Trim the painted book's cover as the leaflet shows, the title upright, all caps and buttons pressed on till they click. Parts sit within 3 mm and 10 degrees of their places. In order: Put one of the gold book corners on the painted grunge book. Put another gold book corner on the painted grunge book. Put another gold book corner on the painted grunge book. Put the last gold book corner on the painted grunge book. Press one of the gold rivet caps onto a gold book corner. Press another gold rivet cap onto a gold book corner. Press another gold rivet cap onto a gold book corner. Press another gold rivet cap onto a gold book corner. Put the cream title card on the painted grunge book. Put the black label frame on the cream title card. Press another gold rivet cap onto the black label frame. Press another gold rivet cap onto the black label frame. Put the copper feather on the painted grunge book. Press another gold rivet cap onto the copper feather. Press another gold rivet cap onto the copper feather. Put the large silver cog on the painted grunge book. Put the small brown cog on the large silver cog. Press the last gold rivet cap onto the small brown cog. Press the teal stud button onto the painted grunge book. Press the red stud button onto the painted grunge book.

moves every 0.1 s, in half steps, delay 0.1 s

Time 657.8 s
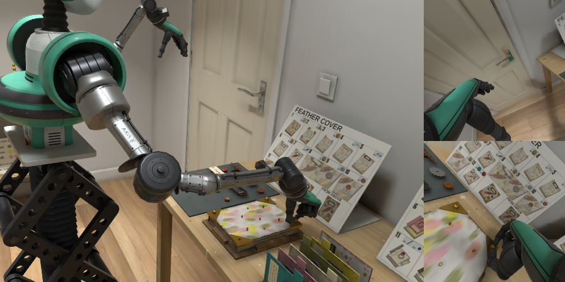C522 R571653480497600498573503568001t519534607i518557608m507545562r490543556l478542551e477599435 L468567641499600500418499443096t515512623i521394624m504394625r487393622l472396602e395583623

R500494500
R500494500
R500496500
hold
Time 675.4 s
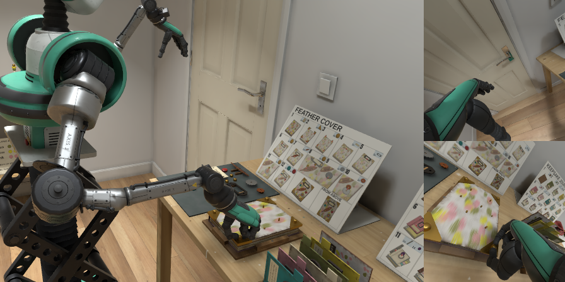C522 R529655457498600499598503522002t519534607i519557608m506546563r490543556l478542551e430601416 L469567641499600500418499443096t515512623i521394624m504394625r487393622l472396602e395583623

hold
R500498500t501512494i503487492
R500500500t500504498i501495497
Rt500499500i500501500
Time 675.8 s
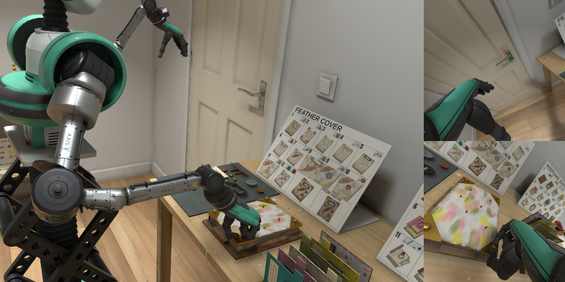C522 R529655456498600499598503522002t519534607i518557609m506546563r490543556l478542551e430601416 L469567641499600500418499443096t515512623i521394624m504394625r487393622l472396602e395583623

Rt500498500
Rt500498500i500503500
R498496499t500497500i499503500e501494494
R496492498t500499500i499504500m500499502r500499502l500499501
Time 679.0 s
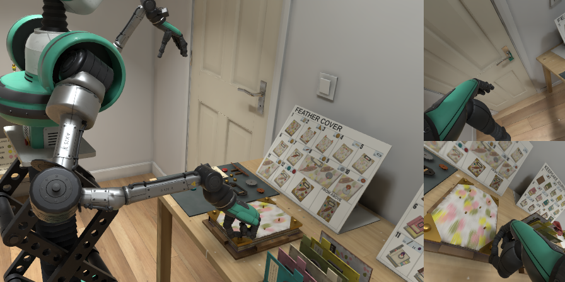C522 R529653456499600499598501522000t517540605i520550606m506544566r490542559l478541554e430601415 L468567641499600500418499443096t515512623i521394624m504394625r487393622l472396602e395583623

R496506498t501508496i501494496m500500501r500499501l501499501
R496496498t500494501i498510501m500500502r500498503l500500502
R498486499t499485500i497521501m500500508r500499507l501498504
R499478502t499482503i497520502m500500507l501498503
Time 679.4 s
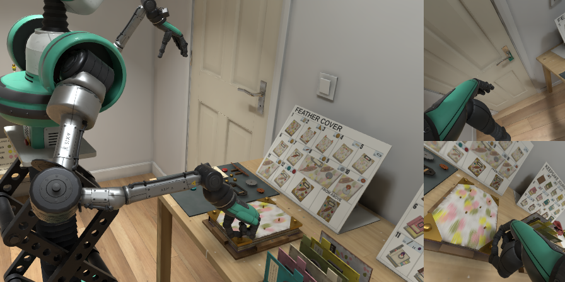C522 R529652456498600499598502522000t517536605i519559607m506543568r491540562l479540556e430600415 L469567641499600500418499443096t515512623i521394624m504394625r487393622l472396602e395583623

R497482505t500485502i498514501m500500506l500498503
R498490513t500492501l500500502
R497496532502498501500
R494498555502496501500
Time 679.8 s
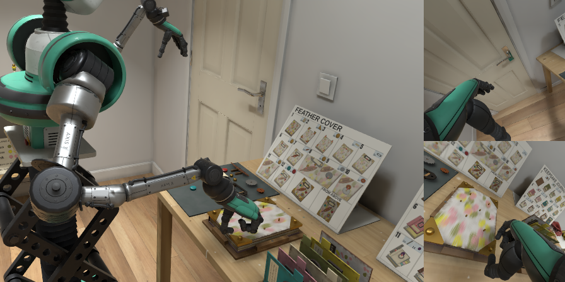C522 R528650459498600499598502522021t517521607i517572608m506543574r491541566l479539559e431601415 L468567641499600500418499443096t515512623i521394624m504394625r487393622l472396602e395583623

R490500582500494500500
R488500604500492500500
R488498617500490500500
R487500619500490500500
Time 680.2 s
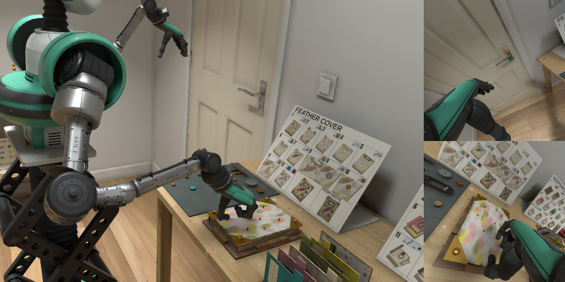C522 R527650479498600499596503527022t517521607i517573608m506543574r491541566l479539559e438606420 L468567641499600500418499443096t515512623i521394624m504394625r487393622l472396602e395583623

R486500621500492500500
R486500621502492501500
R488500622502492501500
R486500621502492501500
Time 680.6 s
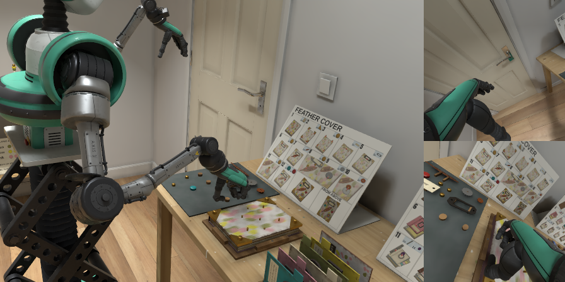C522 R524650504497600499594503533022t517521607i517573608m506543574r491541566l479539559e448613432 L468567641499600500418499443096t515512623i521394624m504394625r487393622l472396602e395583623

R485500622502490501500
R486500621501490498500
R488500622501492498500
R488500622502492501500
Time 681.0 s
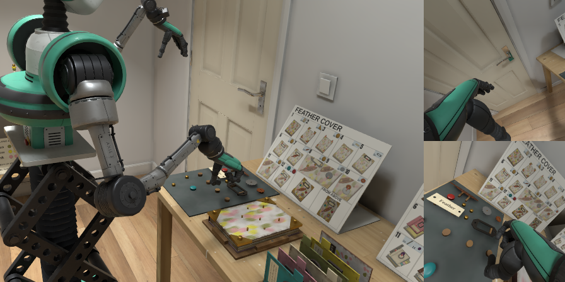C522 R522650530498600499592502539022t517521607i517573608m506543574r491541566l479539559e456619450 L468567641499600500418499443096t515512623i521394624m504394625r487393622l472396602e395583623

R486500621502492501500
R487500619503490499500
R487502610501492498500
R489506597500494500500
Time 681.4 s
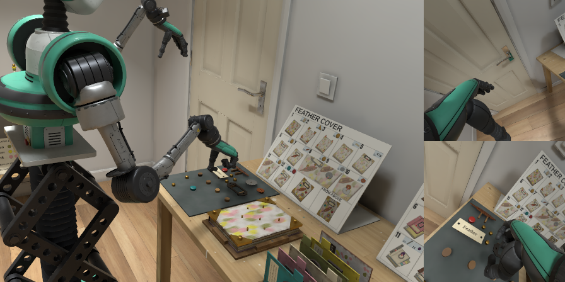C522 R520650552498600499590502544022t517521607i517573608m506543574r491541566l479539559e460620465 L468567641499600500418499443096t515512623i521394624m504394625r487393622l472396602e395583623

R491518572502496501500
R494530546503496499500
R498530521
R499522506
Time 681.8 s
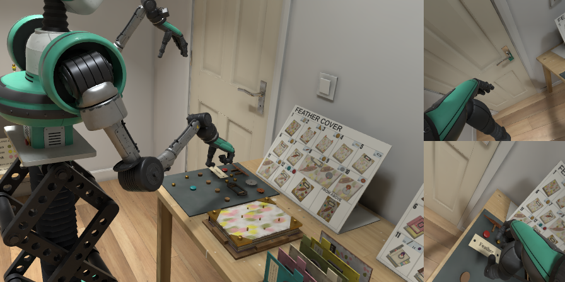C522 R519655566498600499588502547022t517521607i517573608m506543574r491541566l479539559e461619478 L468567641499600500418499443096t515512623i521394624m504394625r487393622l472396602e395583623

hold
hold
hold
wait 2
R500502500499500502500e511494496
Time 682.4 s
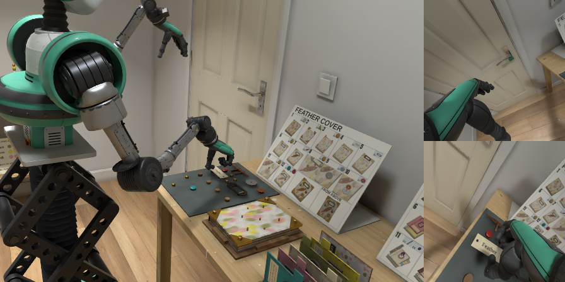C522 R518656566498600499588502547022t517521607i517573608m506543574r491541566l479539559e461620478 L468567641499600500418499443096t515512623i521394624m504394625r487393622l472396602e395583623

R497506501e514494494
R498510499e509496496
R498516499
R500518500
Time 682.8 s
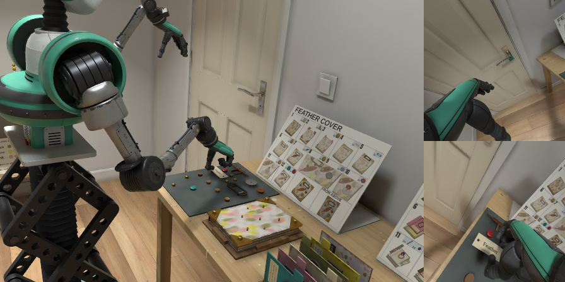C522 R518658566498600499588503547022t517521607i517573608m506543574r491541566l479539559e463619477 L468567641499600500418499443096t515512623i521394624m504394625r487393622l472396602e395583623

R499518502
R500512500
R500508500
hold
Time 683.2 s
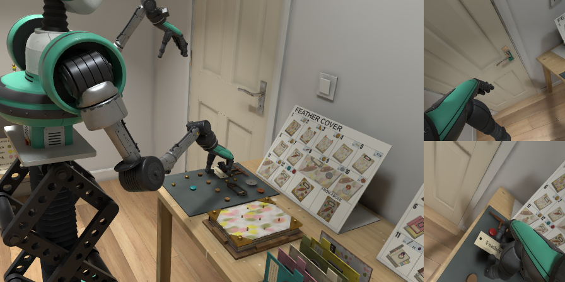C522 R518661566498600499588503547022t517521607i517573608m506543574r491541566l479539559e462619477 L468567641499600500418499443096t515512623i521394624m504394625r487393622l472396602e395583623

hold
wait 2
Rt500503500i500497500
Rt500505500i500495500
Ri500495500
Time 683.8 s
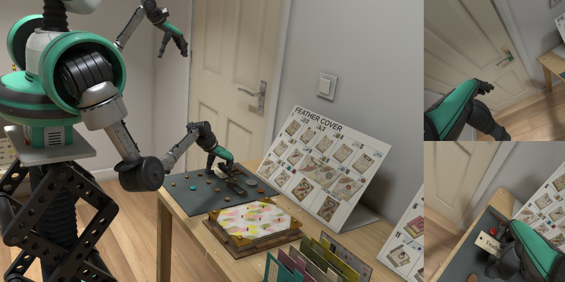C522 R518661566498600499588503547019t517523607i517570608m506543574r491541566l479539559e462619477 L468567641499600500418499443096t515512623i521394624m504394625r487393622l472396602e395583623

Ri501495500
Rt500500499i500498499
Rt500506497i501493497m500500498r499500498l500500499
Rt501512495i502488494m500500497r499500497l500500497
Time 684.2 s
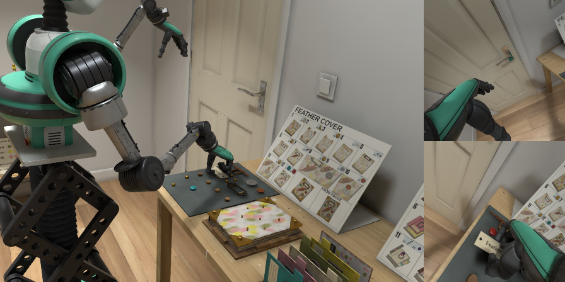C522 R518661566498600499588503547017t516523607i517568608m506543574r490541565l479539559e462619477 L468567641499600500418499443096t515512623i521394624m504394625r487393622l472396602e395583623

Rt501514495i502487494m500500497l501500497
R498498499t502515494i503485493m500500497r500500497
R498486499i503485494m500500497r500500497l501501498
R501470498m500500497l500500498
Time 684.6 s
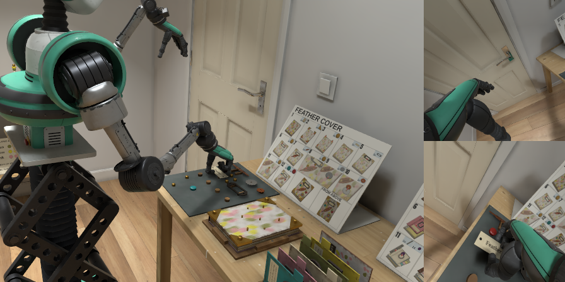C522 R518661566498600499588503547017t517524607i517568608m506544570r490540562l479539556e462619477 L468567641499600500418499443096t515512623i521394624m504394625r487393622l472396602e395583623

R506450487m500500497r500500497l500500498
R514440471m500500497l500500498
R529452443
R540472420m500500497r500501498l500501498
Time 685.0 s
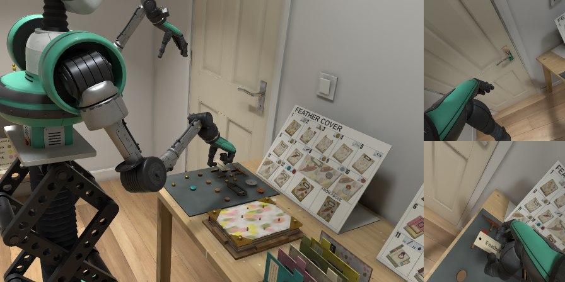C522 R521650560498600499588502547017t518524607i518568609m506544566r490540559l479540553e464618473 L468567641499600500418499443096t515512623i521394624m504394625r487393622l472396602e395583623

R551490398
R557496387
R559498382i502485492m500501498r500501498l500501499
R559498382
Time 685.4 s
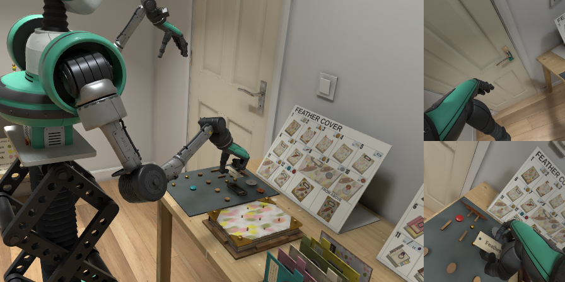C522 R531649541497600499588503547017t518524607i518568609m506544564r490541558l478540552e465617461 L468567641499600500418499443096t515512623i521394624m504394625r487393622l472396602e395583623

R559498382e507470416
R558498381r500502499l500501500
R560498380498500499500
R558500384
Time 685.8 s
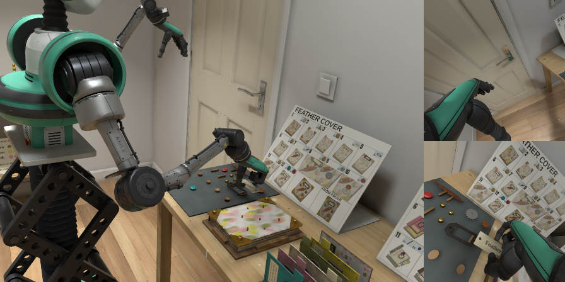C522 R542649516497600499588503547017t518524607i518568609m506545563r490543556l478542551e466611444 L468567641499600500418499443096t515512623i521394624m504394625r487393622l472396602e395583623

R554498393
R547500403
R536502429
R523508454
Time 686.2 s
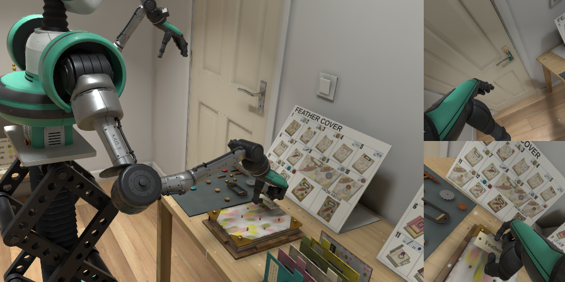C522 R554649493497600499588503547017t518524607i518568609m506545563r490543556l478542551e466604431 L468567641499600500418499443096t515512623i521394624m504394625r487393622l472396602e395583623

R511512479
R504516493
R500512500
hold
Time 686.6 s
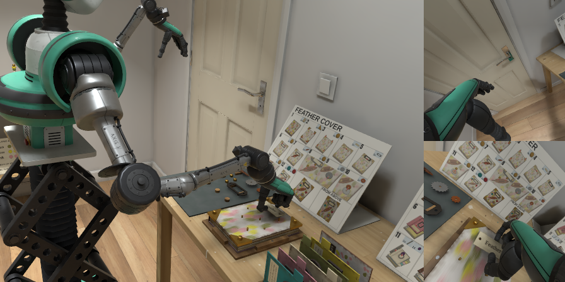C522 R555652490497600499588503547017t518524607i518568609m506545563r490543556l478542551e466604431 L468567641499600500418499443096t515512623i521394624m504394625r487393622l472396602e395583623

hold
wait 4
R500500500506500501500
R501502498513500502500
R500506496513500502500
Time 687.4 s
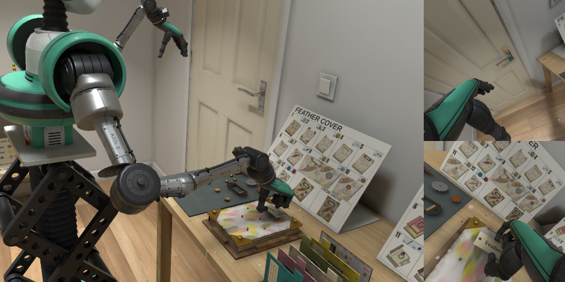C522 R555652490497600502588502547017t518524607i518568609m506545563r490543556l478542551e465604431 L468567641499600500418499443096t515512623i521394624m504394625r487393622l472396602e395583623

R499510497509500500500
R501512498
R500512500
R499508502
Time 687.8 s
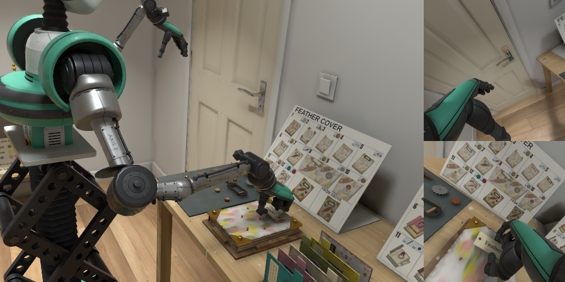C522 R555654490496600507588500547017t518524607i518568609m506545563r490543556l478542551e464605431 L468567641499600500418499443096t515512623i521394624m504394625r487393622l472396602e395583623

R500506500
R500502500
hold
hold
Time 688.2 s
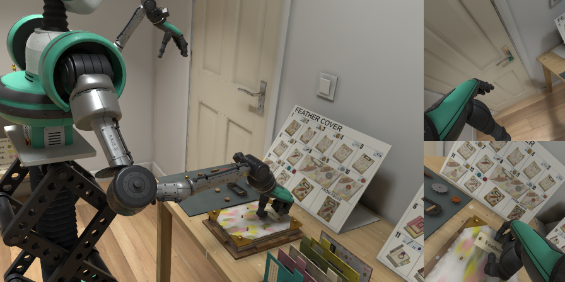C522 R555655490496600507588500547017t518524607i518568609m506545563r490543556l478542551e464605431 L468567641499600500418499443096t515512623i521394624m504394625r487393622l472396602e395583623

hold
Rt500508498i501492497
Rt500500499i500499500
Rt500499500i500501500
Rt500498500i500502500
Rt500497500i500503500
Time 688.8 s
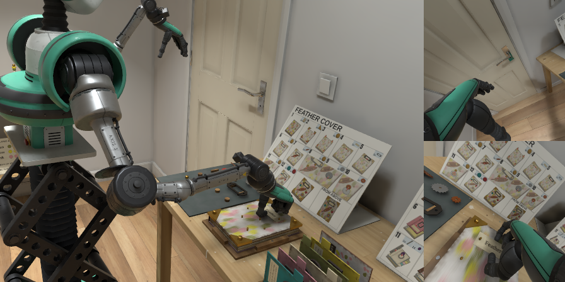C522 R555655490496600507588500547018t518523607i518568609m506545563r490543556l478542551e464605431 L468567641499600500418499443096t515512623i521394624m504394625r487393622l472396602e395583623

Rt499494500i499507500m500499504r500499502l500499501
Rt499496499i499506499m500499506r500498506l501498505
Rt499498500i499504499m500500507r500498504l500499503
Ri499501499m500500506r500497504l501499505
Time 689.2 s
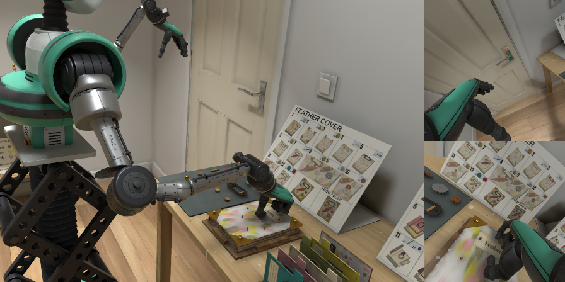C522 R555655490496600507588500547025t517518607i517574609m506544566r490542558l478541553e464605431 L468567641499600500418499443096t515512623i521394624m504394625r487393622l472396602e395583623

Rm500500505r500498504l501499504
R500494500m500500504
R500482500l500499502
R497472505r500500502l500500501
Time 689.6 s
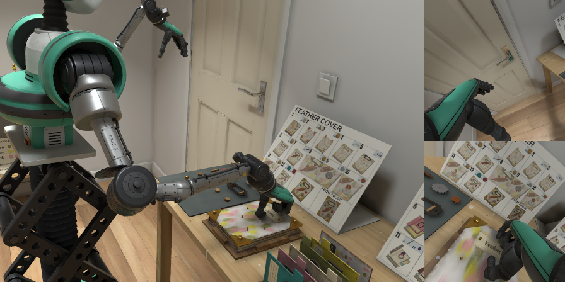C522 R555655490496600507588500547026t517518607i516575608m506544573r490539564l479539558e464605430 L468567641499600500418499443096t515512623i521394624m504394625r487393622l472396602e395583623

R493470514l500500501
R484478532497498501500
R472488555497496501500r500501501
R460498579497496501500
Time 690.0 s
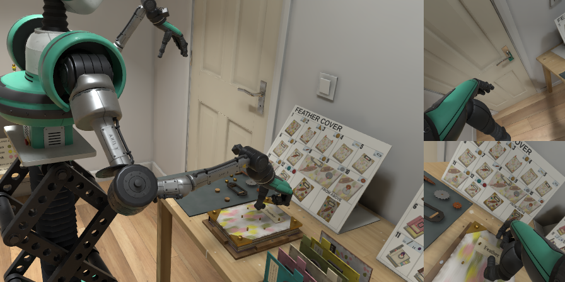C522 R553650495496600506588500548026t517518607i516575608m506544574r490539565l479539559e465605432 L468567641499600500418499443096t515512623i521394624m504394625r487393622l472396602e395583623

R451502596496496500500
R448500608496494498500
R446498612496494498500
R449502606496494500500
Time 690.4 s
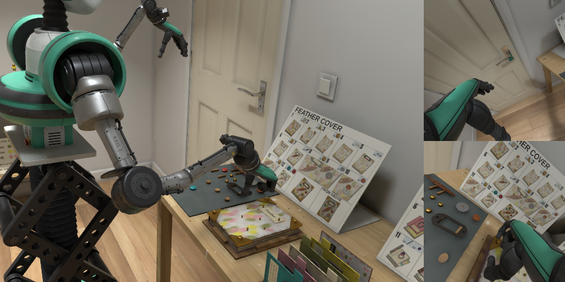C522 R544650515497600503586501551026t517518607i516575608m506544574r490540566l479539560e466610441 L468567641499600500418499443096t515512623i521394624m504394625r487393622l472396602e395583623

R453506597496496500500
R462514579496496498500
R471528557
R484532532
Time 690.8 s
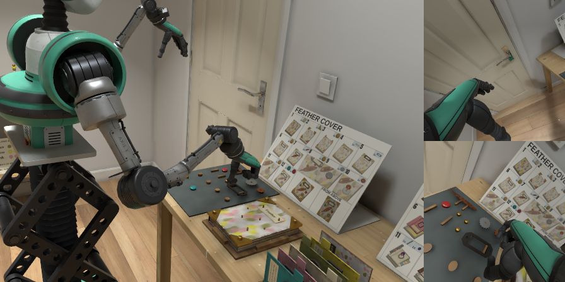C522 R535651534498600500584502554026t517518607i516575608m506544574r490540566l479539560e466614452 L468567641499600500418499443096t515512623i521394624m504394625r487393622l472396602e395583623

R494526513
R499516502
hold
hold
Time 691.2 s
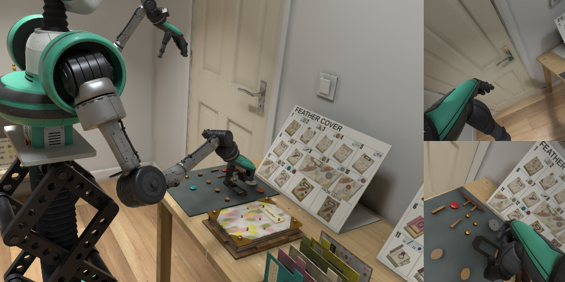C522 R533656537498600500584502554026t517518607i516575608m506544574r490540566l479539560e465615454 L468567641499600500418499443096t515512623i521394624m504394625r487393622l472396602e395583623

hold
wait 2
R500502500499500502500
R499506497
R500512500
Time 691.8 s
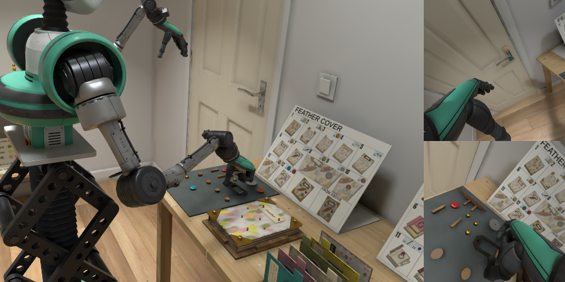C522 R533657536497600499584503554026t517518607i516575608m506544574r490540566l479539560e466615454 L468567641499600500418499443096t515512623i521394624m504394625r487393622l472396602e395583623

R500516500
R500518500
R498516499
R500512500
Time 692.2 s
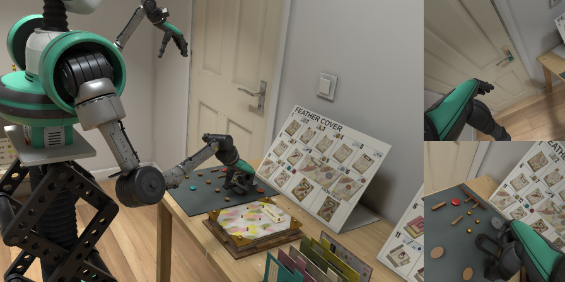C522 R533660536497600499584503554026t517518607i516575608m506544574r490540566l479539560e465616454 L468567641499600500418499443096t515512623i521394624m504394625r487393622l472396602e395583623

R500508500
R500504500
hold
hold
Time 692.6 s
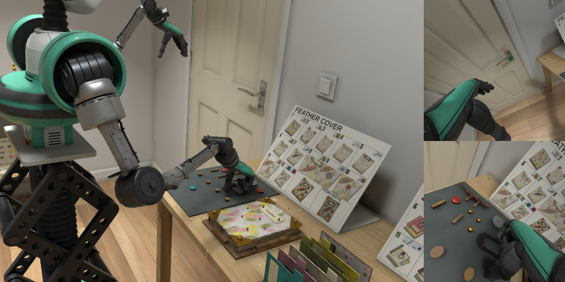C522 R533662536497600499584503554026t517518607i516575608m506544574r490540566l479539560e465616454 L468567641499600500418499443096t515512623i521394624m504394625r487393622l472396602e395583623

hold
Rt500505499i500495500
hold
Rt500504500
Ri500495500
Rt500499500i501497499
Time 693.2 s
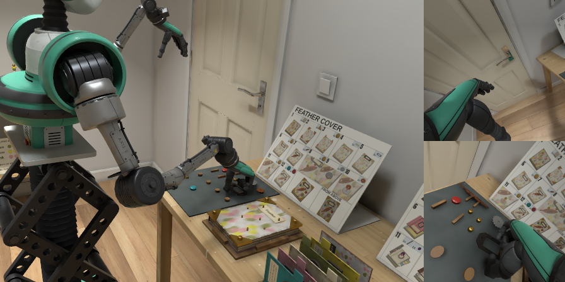C522 R533662536497600499584503554020t517522606i517571608m506544574r490540566l479539560e465616454 L468567641499600500418499443096t515512623i521394624m504394625r487393622l472396602e395583623

Rt500505498i501492497m500500498r500500498l500500498
Rt501512496i502489495m500500497r500500497l501500497
Rt501514496i502488495m500500497
R500494500t501516495i502486495m500500497r500500497l501501497
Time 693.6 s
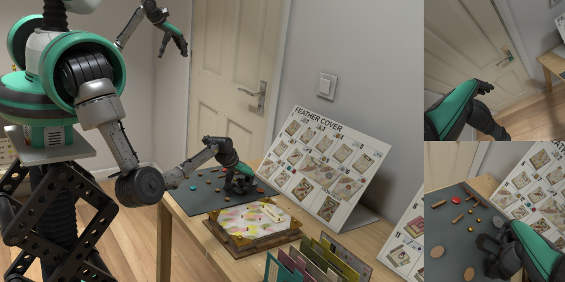C522 R533662536497600499584503554020t517521607i517569607m506544572r490540564l479539558e465616454 L468567641499600500418499443096t515512623i521394624m504394625r487393622l472396602e395583623

R500482500m500500497r500500497
R503462495m500500497l500500498
R506442483m500500497r500500497l500500498
R515440465
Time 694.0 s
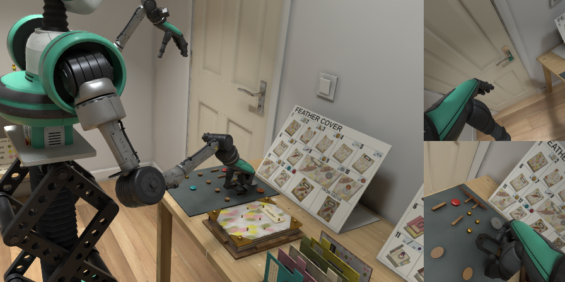C522 R534657536497600499584503554020t517522607i517570608m506544568r491540561l479540555e466615453 L468567641499600500418499443096t515512623i521394624m504394625r487393622l472396602e395583623

R527456442498502499500t501515494i503485493m500500497r500500497l500501498
R540476420498504499500
R549488402499506502500m500500497r499501498l500501498
R553496390500506500500
